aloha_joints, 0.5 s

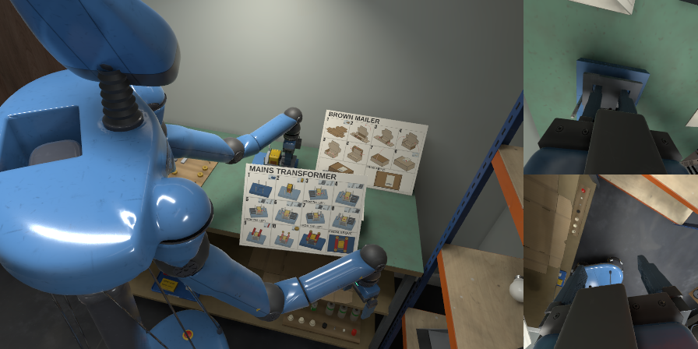R joints 3 27 81 0 -108 -3, 591 -242 876, 0 0 -100, 0 -100 0, 94. L joints 20 49 51 0 -100 -56, 661 425 927, 0 0 -100, -58 -81 0, 32. Torso joints 679. Base. Camera 34 -693 1936, 31 69 -65, 92 -38 4
[0.347, 0.852, 0.895, 0.005, -1.744, -0.970, 0.34, 0.051, 0.471, 1.416, 0.000, -1.887, -0.051, 1.00, 0.679, 0.000, 0.000, 0.000]

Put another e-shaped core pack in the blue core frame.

[0.370, 0.810, 0.975, 0.003, -1.782, -0.993, 0.00, 0.052, 0.470, 1.417, 0.000, -1.887, -0.052, 1.00, 0.679, 0.000, 0.000, 0.000]
